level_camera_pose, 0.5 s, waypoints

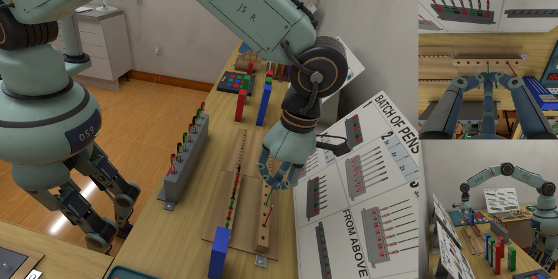R 168 362 322, 0 100 0, -70 0 -71, 0, tips 0 -8 147, 7 4 147, -7 4 147. Base. Camera 1270, 4 62 78, 100 -6 0
R542591330500600500430500429000t500500500i500500500m500500500 B500500500

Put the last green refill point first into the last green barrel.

R525564355500600500430500429000t500502499i497498499m503498498
